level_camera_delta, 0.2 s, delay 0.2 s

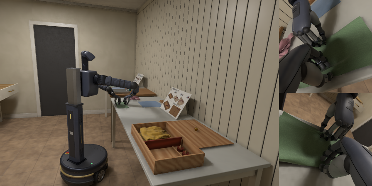R -151 588 2064, -10 99 2, -99 -10 14, 6, tips 15 35 125, 21 57 125, 4 56 125, -12 55 122, -28 55 110. L -256 589 2042, 3 100 2, -91 4 -41, 15, tips 15 -31 124, 21 -60 126, 4 -61 125, -12 -59 122, -28 -63 109. Base. Camera 605, 1 21 98, 100 -4 0

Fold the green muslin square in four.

R499502500500500501494t500508500i500492500m500492500r500492500l500494500 L504502503501500499485t500494500i500509500m500508500r500510500l500509500 B500500500
